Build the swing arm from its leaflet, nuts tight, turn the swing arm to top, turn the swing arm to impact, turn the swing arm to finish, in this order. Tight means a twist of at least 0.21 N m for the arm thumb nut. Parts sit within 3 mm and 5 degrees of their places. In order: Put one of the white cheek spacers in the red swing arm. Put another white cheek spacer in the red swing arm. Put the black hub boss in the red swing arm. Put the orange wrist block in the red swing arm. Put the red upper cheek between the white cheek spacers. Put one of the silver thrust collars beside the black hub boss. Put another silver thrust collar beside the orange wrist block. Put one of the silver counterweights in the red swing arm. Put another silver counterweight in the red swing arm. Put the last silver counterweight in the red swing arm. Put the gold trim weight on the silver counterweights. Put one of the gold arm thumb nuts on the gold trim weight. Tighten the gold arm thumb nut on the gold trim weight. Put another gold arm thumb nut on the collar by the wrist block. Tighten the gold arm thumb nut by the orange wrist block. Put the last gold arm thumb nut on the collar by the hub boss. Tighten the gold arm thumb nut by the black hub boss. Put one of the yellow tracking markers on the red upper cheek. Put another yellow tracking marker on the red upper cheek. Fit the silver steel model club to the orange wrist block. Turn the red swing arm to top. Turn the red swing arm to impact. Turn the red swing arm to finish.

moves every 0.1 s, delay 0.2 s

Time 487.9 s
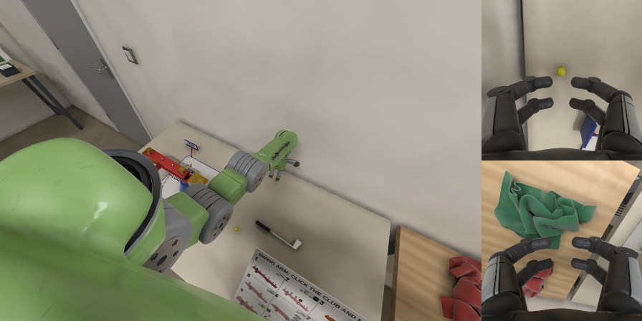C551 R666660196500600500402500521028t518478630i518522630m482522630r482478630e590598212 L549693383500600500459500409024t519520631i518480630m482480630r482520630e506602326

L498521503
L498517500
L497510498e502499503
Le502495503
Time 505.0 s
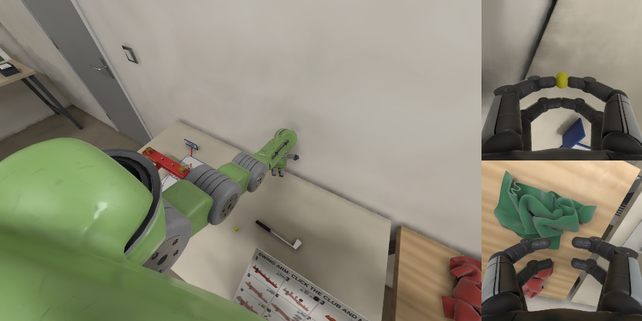C551 R666660196500600500402500521028t518478630i518522630m482522630r482478630e590598212 L549695388499600500495500400012t519513631i518485631m482494631r482505631e507607329

hold
hold
L493485499
L485472498
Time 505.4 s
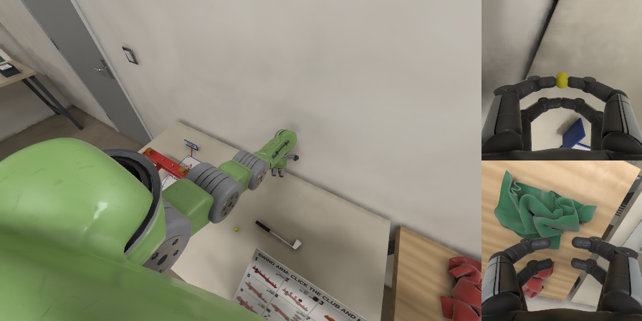C551 R666661196500600500402500521028t518478630i518522630m482522630r482478630e590598212 L549696388499600500495500400012t519513631i518485631m482494631r482505631e507606329

L465470497
L446476496
L434482495
R498498500 L432483496
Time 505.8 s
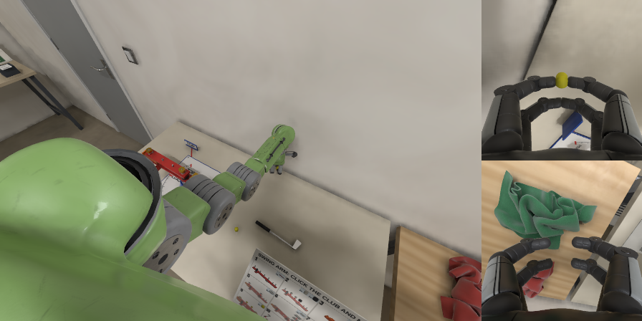C551 R666661196500600500402500521028t518478630i518522630m482522630r482478630e590598212 L540687387500600501495501400012t519513631i518485631m482494631r482505631e496621321

L432484496499499500500
L432484496
L433485496
L433484496
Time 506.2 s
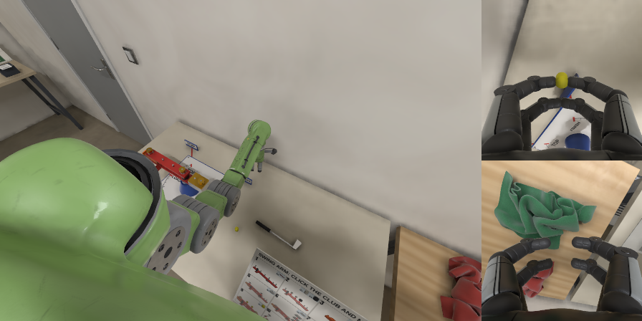C551 R666661196500600500402500521028t518478630i518522630m482522630r482478630e591598212 L517680386501600501495501400012t519513631i518485631m482494631r482505631e485628315

L433484496
L432484496
L432485496
L432484496
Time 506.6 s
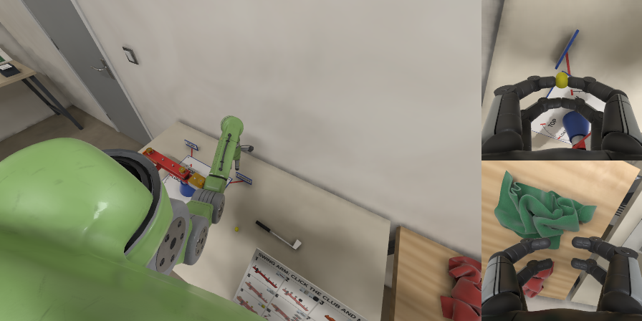C551 R666661197500600500402500521028t518478630i518522630m482522630r482478630e590598212 L487673384501600501496501400012t519513631i518485631m482494631r482505631e471631310

L432485496
L432485496
L433485496
L433485496
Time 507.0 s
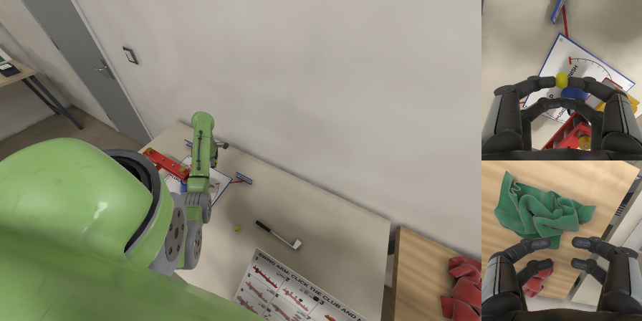C551 R666661197500600500402500521028t518478630i518522630m482522630r482478630e591598213 L463668382501600500496500400012t519513631i518485631m482494631r482505631e465630309

L433486496
L434487496
L439491496
L446496496
